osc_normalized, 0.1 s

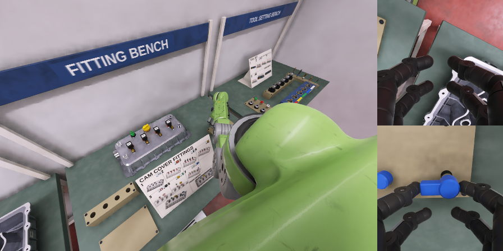R 457 -587 53, 0 -1 -100, 0 100 -1, 43, tips 19 -29 146, 18 30 146, -18 22 145, -18 -19 145. L 152 490 167, 0 0 -100, -41 91 0, 16, tips 18 16 147, 18 -16 147, -18 -16 147, -18 17 147. Base. Head -38 52. Camera 92 -48 814, 49 -38 -78, -61 -79 0

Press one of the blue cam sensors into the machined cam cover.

[-0.001, -0.002, 0.004, 0.000, 0.000, 0.000, 0.56, 0.000, 0.023, -0.002, 0.000, -0.030, -0.009, 0.000, -0.026, -0.008, 0.000, 0.029, -0.008, 0.000, 0.000, 0.000, 0.000, 0.000, 0.000, 0.74, 0.000, 0.000, 0.000, 0.000, 0.000, 0.000, 0.000, 0.000, 0.000, 0.000, 0.000, 0.000, 0.000, 0.000, 0.000, 0.000, 0.000]
